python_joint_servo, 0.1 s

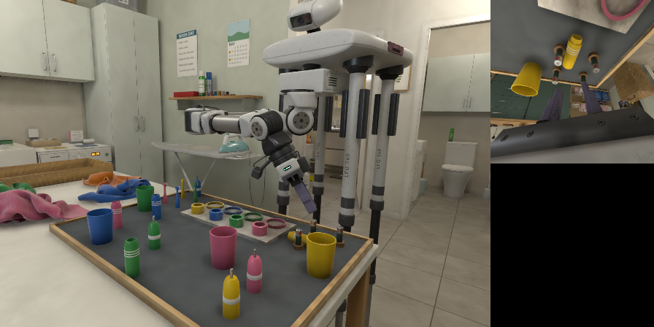R joints 37 89 -91 128 -78 60 -40, 532 281 114, -21 49 -84, -81 -57 -14, 36. Torso joints 679. Base. Camera 1090 669 333, -65 -74 -17, -75 66 2
arm.servo_j([0.649, 1.552, -1.581, 2.235, -1.360, 1.053, -0.698])
arm.gripper.move(0.036)
torso.move(0.679)
base.move(0.000, 0.000, 0.000)

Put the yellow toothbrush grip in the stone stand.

arm.servo_j([0.710, 1.524, -1.601, 2.262, -1.385, 0.994, -0.596])
